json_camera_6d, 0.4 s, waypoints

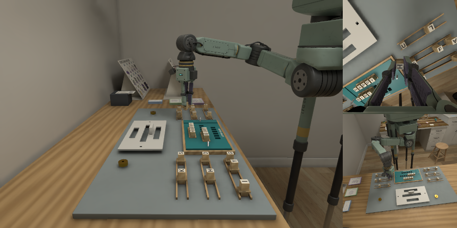R 64 -59 954, 1 95 30, 56 -25 79, 17. Base. Camera 340, -2 -95 -30
{"arm": {"position": [0.064, -0.059, 0.954], "rotation": [-0.826, -0.160, 0.541, 0.564, -0.251, 0.787], "gripper": 0.017}, "base": [0.000, 0.000, 0.000]}

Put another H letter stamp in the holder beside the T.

{"arm": {"position": [0.087, -0.039, 0.890], "rotation": [-0.961, 0.094, -0.261, -0.277, -0.267, 0.923], "gripper": 0.013}, "base": [0.000, 0.000, 0.000]}
